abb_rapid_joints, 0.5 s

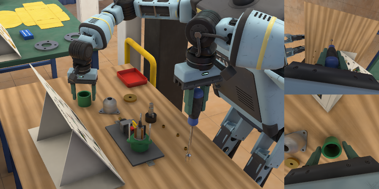R joints 107 54 -104 88 88 -72 -25, 523 -363 35, 0 0 -100, 86 -50 0, 68. L joints 154 52 -113 108 117 -93 141, 437 273 333, 1 0 -100, 100 -1 1, 29. Torso joints 450. Base. Camera 925 925 849, -39 -76 -51, -89 45 2
T_ROB_R: MoveAbsJ [106.5,54.1,-104.2,88.3,87.5,-72.0,-24.8], vmax, fine, tool0;
T_ROB_R: g_MoveTo 68.1;
T_ROB_L: MoveAbsJ [153.7,52.1,-113.1,108.2,117.0,-93.0,140.9], vmax, fine, tool0;
T_ROB_L: g_MoveTo 28.9;
Set_torso [449.6];
Set_base [0.0,0.0,0.0];

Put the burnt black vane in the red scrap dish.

T_ROB_R: MoveAbsJ [112.0,53.2,-102.3,97.1,88.8,-78.3,-9.2], vmax, fine, tool0;
T_ROB_R: g_MoveTo 47.8;
T_ROB_L: MoveAbsJ [153.6,52.1,-113.1,108.2,116.9,-92.9,140.8], vmax, fine, tool0;
T_ROB_L: g_MoveTo 0.0;
